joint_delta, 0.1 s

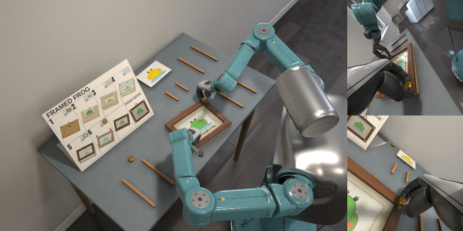R joints 116 47 -109 124 58 -92 115, 517 -229 48, 0 1 -100, 82 -57 -1, 17, tips 15 30 124, 24 62 125, 6 62 124. L joints 110 32 -102 99 116 -50 -39, 490 36 49, 0 1 -100, 9 100 1, 18, tips 15 -30 124, 24 -64 125, 6 -62 125. Torso joints 188. Base. Camera 320 742 1234, 20 -56 -80, -94 -33 -1

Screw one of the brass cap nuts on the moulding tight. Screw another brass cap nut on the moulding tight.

R490421512424591390681486t502512496i499493498m500494497 L454444559386582341245485t501491498i500503499m500503499 B500500500
